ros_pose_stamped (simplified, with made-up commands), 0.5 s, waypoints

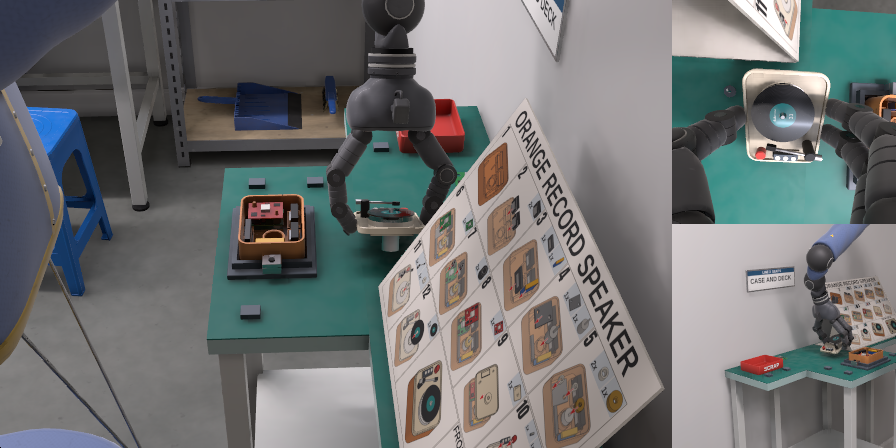R 622 4 855, -2 -40 -92, -100 2 2, 79, tips 0 -51 176, 15 51 178, -15 51 178. Camera 511 -900 1505, 4 81 -59, 100 -5 0
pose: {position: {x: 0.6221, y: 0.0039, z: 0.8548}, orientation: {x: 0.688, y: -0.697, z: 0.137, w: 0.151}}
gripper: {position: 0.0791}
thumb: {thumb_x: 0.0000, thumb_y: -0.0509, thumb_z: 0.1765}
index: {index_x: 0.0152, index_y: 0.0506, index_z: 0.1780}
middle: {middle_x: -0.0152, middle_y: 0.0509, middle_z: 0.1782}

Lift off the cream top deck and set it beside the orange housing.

pose: {position: {x: 0.6218, y: 0.0048, z: 0.8430}, orientation: {x: 0.688, y: -0.698, z: 0.137, w: 0.143}}
gripper: {position: 0.0636}
thumb: {thumb_x: 0.0000, thumb_y: -0.0399, thumb_z: 0.1755}
index: {index_x: 0.0152, index_y: 0.0410, index_z: 0.1771}
middle: {middle_x: -0.0152, middle_y: 0.0412, middle_z: 0.1774}
